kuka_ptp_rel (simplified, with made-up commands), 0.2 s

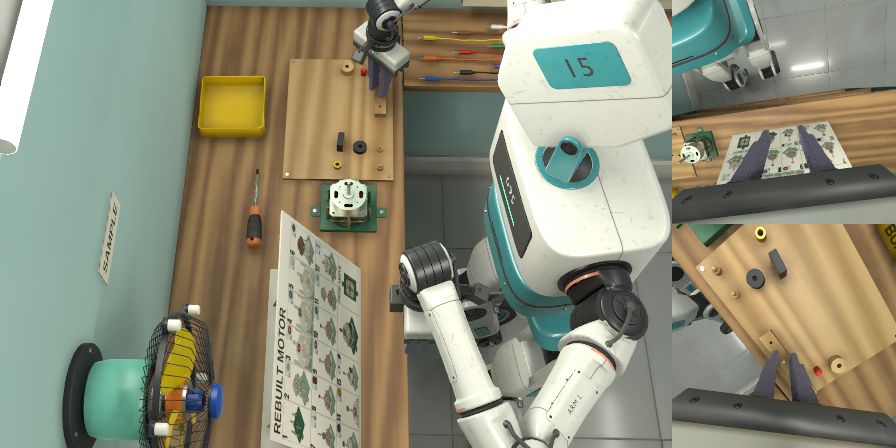R joints 58 105 -82 116 -93 66 -24, 270 -507 40, 0 0 -100, 59 -81 0, 20. L joints 109 48 -79 121 -66 104 -111, 339 177 283, 0 0 -100, 16 99 0, 51. Torso joints 371. Base. Camera 526 628 1578, -6 -46 -89, -99 14 -1

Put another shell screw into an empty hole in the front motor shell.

R: GRIP(0.0)
